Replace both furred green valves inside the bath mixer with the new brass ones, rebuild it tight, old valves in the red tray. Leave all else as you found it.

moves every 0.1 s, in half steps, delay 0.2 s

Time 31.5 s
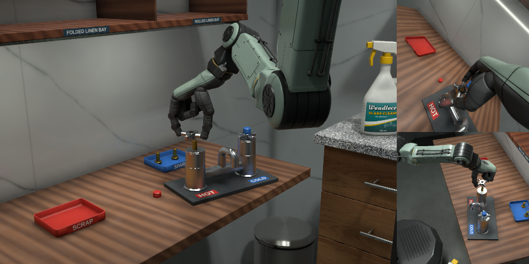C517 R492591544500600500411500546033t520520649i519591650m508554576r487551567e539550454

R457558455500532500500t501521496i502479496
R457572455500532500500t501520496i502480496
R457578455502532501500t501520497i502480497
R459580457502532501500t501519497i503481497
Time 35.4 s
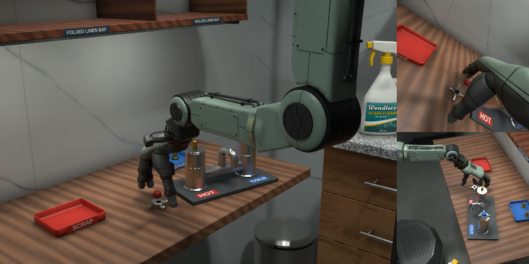C517 R472623524500600500446500584115t519487647i530626649m508622649r487548579e544552433

R506486509t500505501i500492501m500492500
R513472516500498500500t500508501i500490501m500490500
R526456526500496500500t500510501i500490500m500489500
R535440535500494500500t500510501i500490500m500489500
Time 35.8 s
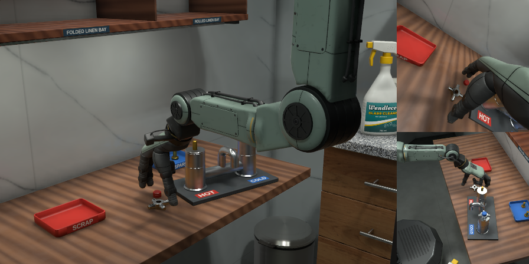C517 R473621525500600500446500584114t519488648i530621650m508622650r487548579e544552433

R539432540500492500500i500490499m500489500
R540428541498494499500t500505499i500490500m500489500
R540428541498494499500t500503498i500490500m500495500
R539430542501492498500t500506499i500495500m500495500
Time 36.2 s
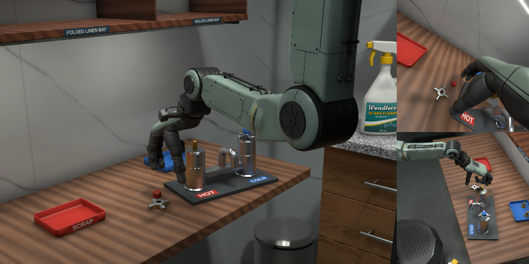C517 R480609532499600500442499581087t519501651i530607650m508608650r487548579e543552434

R543438545501492498500t500508500i500497500m500496500
R543450545498494499500t500510500
R535470537498496499500t500503500i500497500
R526488526500496500500t500499500i500499500
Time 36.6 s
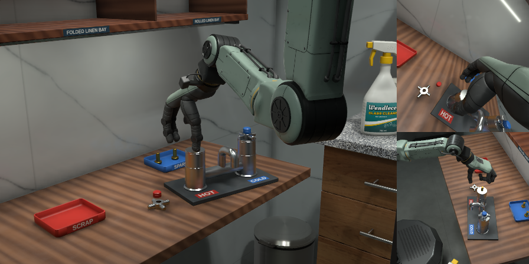C517 R489594541500600501437499578073t519508649i530599650m508600650r487548579e540552441

R513498513t500500499
Rt500502500i500499500m500499500
Rt501510499i500496499m500495499r500500498
Rt500502500i500501500m500499500r500500501
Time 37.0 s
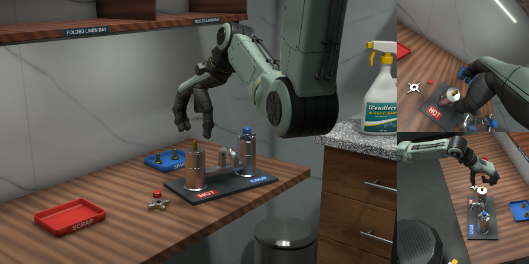C517 R495590547499600500435500576068t519511649i530597650m508598650r487548579e540552446

Rm500501500r500500501
hold
hold
hold
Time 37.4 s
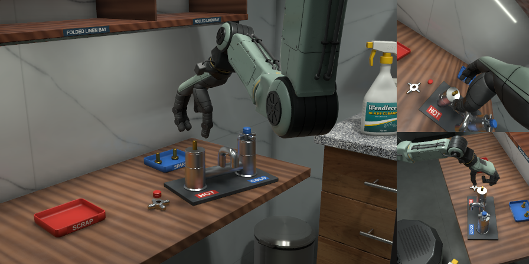C517 R495590547500600500435500576062t520516648i530597650m508596650r487548580e540552446

R500514500
R500530500
R501540498
R500542500501500498500
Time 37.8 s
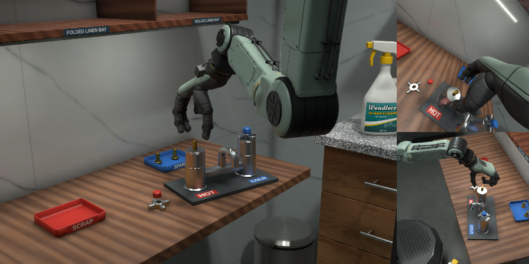C517 R495592547500600500435500576064t520514648i530598650m508597650r487549580e540552446

R500538500
R500534500500500500500
R500530500
R500526500
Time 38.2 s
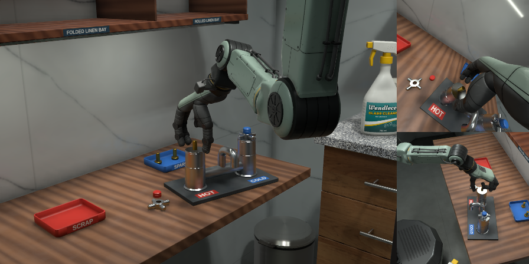C517 R495601547500600500435500576064t519514648i530598650m508597650r487549580e540552445

R501516498
hold
hold
hold
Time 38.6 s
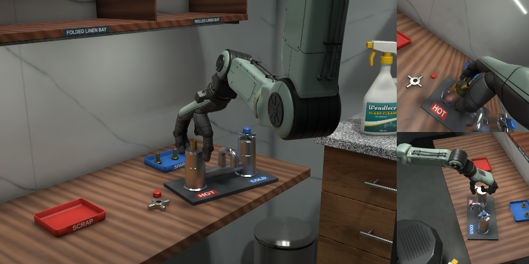C517 R495605547500600500435500576064t519514648i530598650m508597650r487549580e540552444

Rt500504500i500497500m500497500
Rt500505500i500495500m500495500
Rt500505500
Rt500504500i500495500m500495500
Rt500504500i500495500m500495500
Rt500504500i500495500m500495500
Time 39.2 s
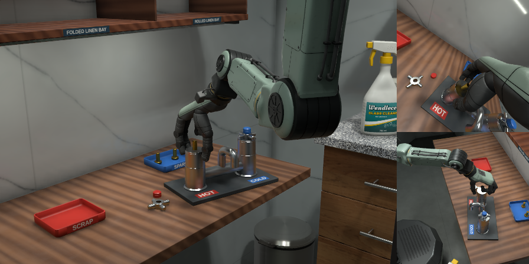C517 R495605547500600500435500576056t520519648i530593650m508593650r487549580e540552444

Rt500504500i500495500m500495500
Rt500504500i500498500m500495500
Rt500502500m500499500
Rt500508499i500496499m500497499r500500497
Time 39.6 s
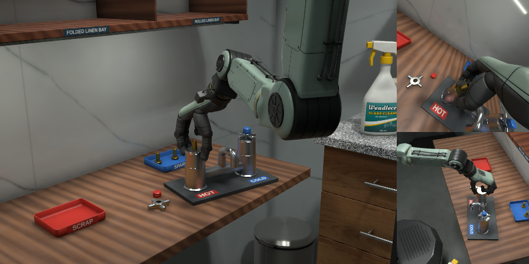C517 R495605547500600500435500576046t520522649i530588650m508587650r487549580e540552444

R500500500t501514498i500493499m500495498r500500496
Rt501515498m500494498
Rt501516497i499491498m500492498r500500496
hold
Rr500500497
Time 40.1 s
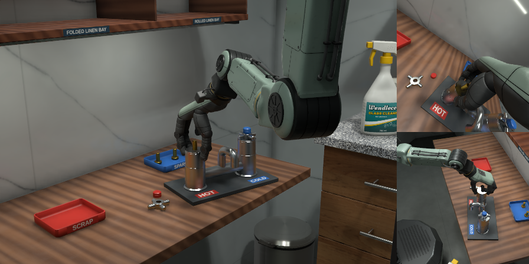C517 R495605547500600500435500576044t520524649i531588650m508587650r487549576e540552444

Rr500501497
hold
R500490500r500501497
R500472500
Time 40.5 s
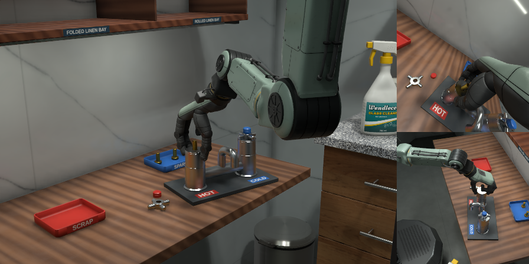C517 R495605547500600500435500576044t520524649i531587650m508586650r487549572e540552444

R500454500r500501497
R500444500
R499440502
R497438501t502516497r500501499
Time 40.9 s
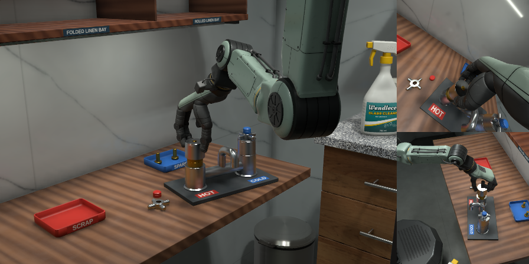C517 R495598547500600500435500576044t520524649i531587650m508586650r487550569e540552444

R485448509498498499500
R464464526498494499500
R448498540500492500500
R444542542500492500500
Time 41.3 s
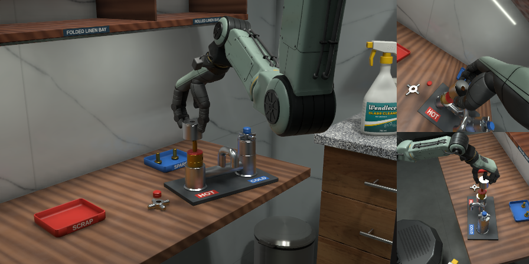C517 R492586549501600500434500575044t520524649i531587650m508586650r487551567e539551448

R446570539500492500500
R450580537502492501500
R454582534502492501500
R455582533502494501500
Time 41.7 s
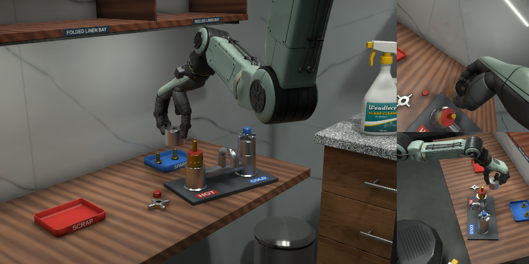C517 R480596558501600499430501571044t520524649i531587650m508586650r487551567e534549459

R459580530501494503500
R469578522
R481564514502498501500
R492544505
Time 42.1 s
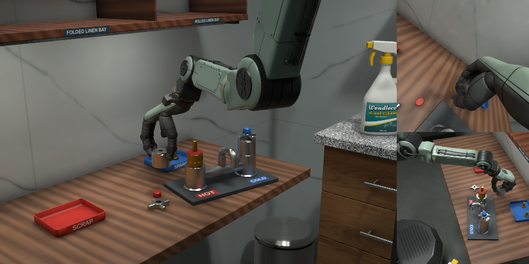C517 R471614565501600499426501567044t520524649i531587650m508586650r487551567e529545469

R500530500
R501520498
R500512500
hold
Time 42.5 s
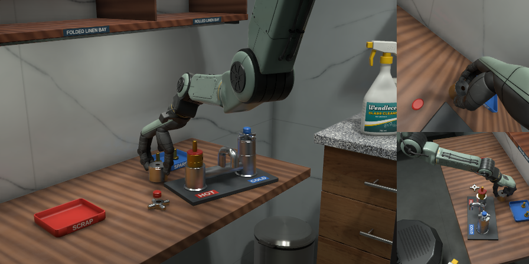C517 R469623566500600499426501567044t520524649i531587650m508586650r487551567e527543473

hold
hold
R500500500502498501500t501513498i499493499m500494498
Rt500505500i500497500m500498500
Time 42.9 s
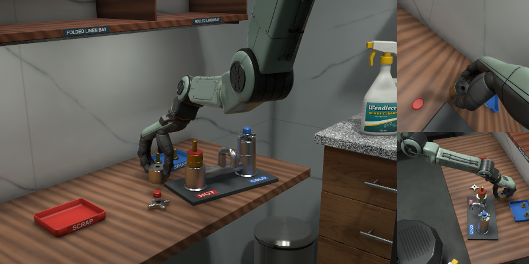C517 R469624566500600499426501567044t520524649i531587650m508586650r487551567e526543473

Rt500499500i500501500m500501500
hold
R501502498498498499500i500501500m500501500
Rt500499500i500501500m500501500
R500500500t500498500i500503500m500503500
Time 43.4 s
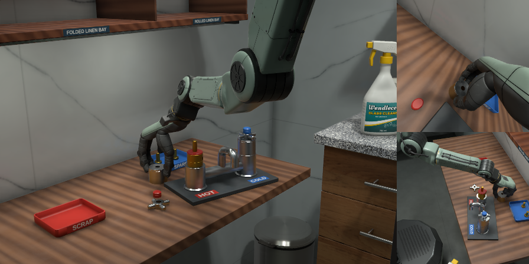C517 R469624566500600500425500566047t520522649i531589650m508588650r487551567e527543473

Rt500494500i500506500m500507500r500499503
Rt500495500r500498507
Rt500497500r500497508
R500496500t500503500i500497500m500498500r500498509
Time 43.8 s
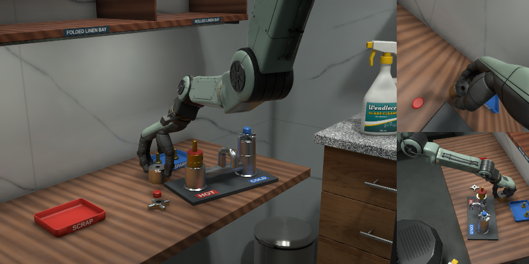C517 R469624566500600499425501566053t520520649i531592650m508591650r487551568e526543474

R500480500t500506500i500498500
R501460498t500502500i500499500m500499500
R506446494500510500500t500502500i500499500m500499500
R511442490500522500500t499500500
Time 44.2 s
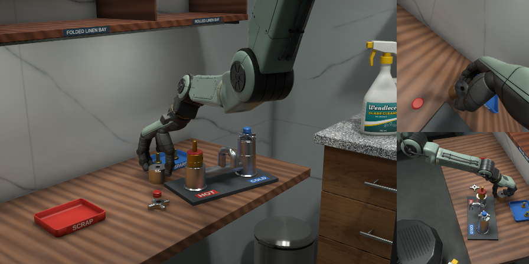C517 R469622566500600500425500566054t520520649i531593650m508593650r487548579e527543473

R519454486500538500500
R524468482500550500500
R526474479500554500500
R528476480501556498500
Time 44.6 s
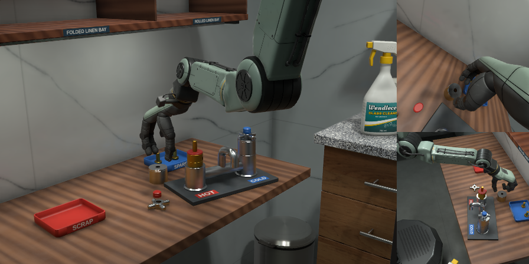C517 R471611564500600500437500577052t519521649i531592650m508592650r487548579e529546466

R528476480499556497500
R528474480498556499500
R528474480500558500500
R529474478501560498500
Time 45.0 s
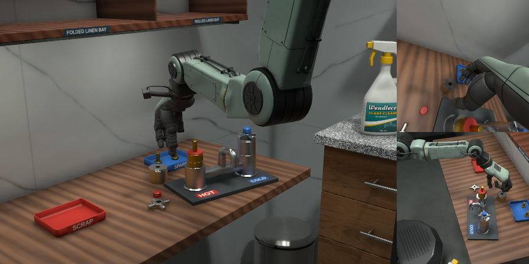C517 R478605560500600500474500597052t519521649i531592650m508592650r487548579e531549456

R530472476499562497500
R530472476498562499500
R529474478498560499500
R529474478498560499500
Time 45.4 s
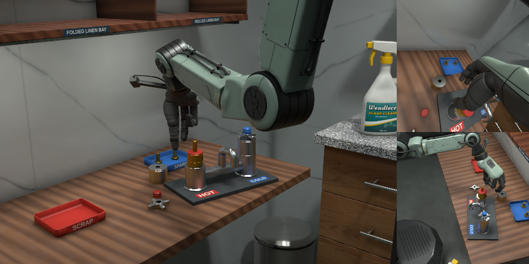C517 R484598555500600501520499598052t519521649i531592650m508592650r487548579e530550453

R528474480498560499500
R528474480497558498500
R524480482498550496500
R518490488499536497500
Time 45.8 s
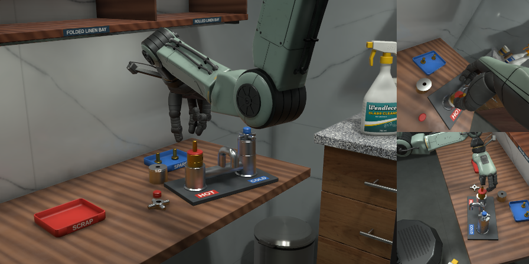C517 R491592550499600501562500579052t519521649i531592650m508592650r487548579e527549455

R510498492498522499500
hold
hold
R500500500498500499500
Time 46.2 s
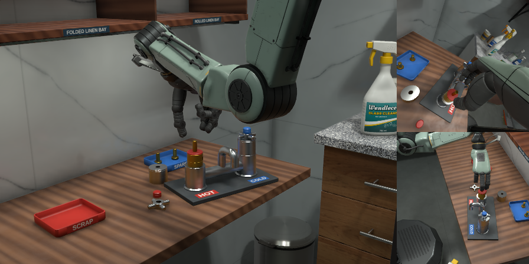C517 R495589547500600501582500558052t519521649i531592650m508592650r487548579e524548458

hold
hold
hold
hold
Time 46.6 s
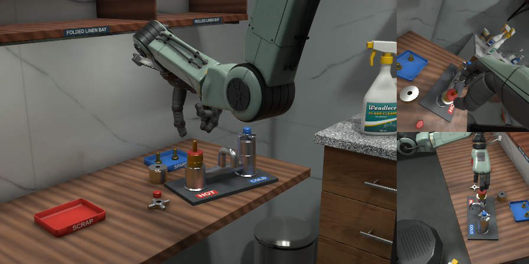C517 R495589547500600500582500557052t519521649i531592650m508592650r487548579e524547459

hold
R500510500500506500500
R500522500500512500500
R500526500500514500500
R500528500500514500500
R500528500500514500500
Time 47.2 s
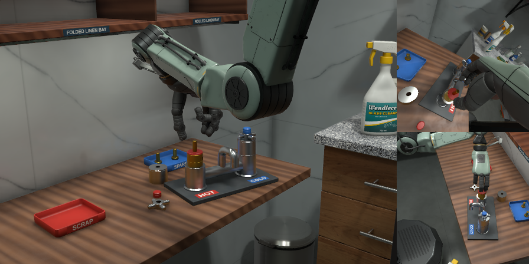C517 R495592547500600500585500552052t519521649i531592650m508592650r487548579e523547460

R500526500500516500500
R500524500500516500500
R502522501500514500500
R500516500500512500500
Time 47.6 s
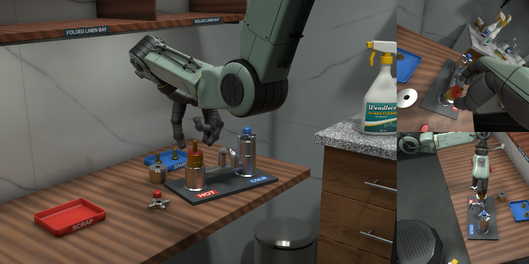C517 R495599547501600500591499542052t519521649i531592650m508592650r487548579e521546462

R500512500500512500500
R500512500500512500500
R500512500500510500500
R499510502500510500500
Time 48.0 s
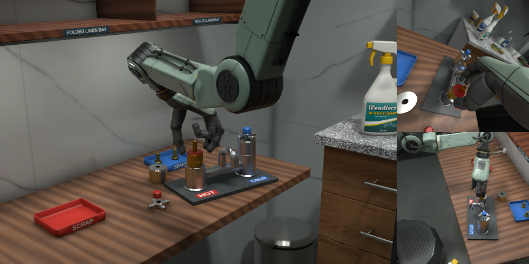C517 R495602547501600500595499532052t519521649i531592650m508592650r487548579e519545464

R500510500500512500500
R500512500500510500500
R500510500499508502500
R500504500499506502500
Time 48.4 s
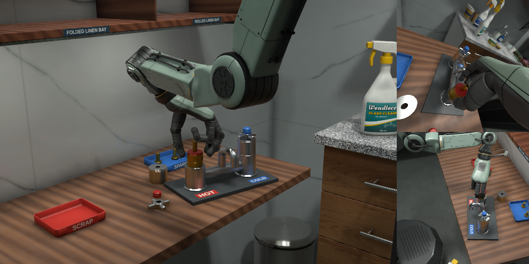C517 R495605547501600500597499524052t519521649i531592650m508592650r487548579e518544467

hold
R500500500
hold
Rt500502500i500498500m500498500
Rt500505500i500495500m500495500
Ri500495500m500495500
Rt500505500i500495500m500495500
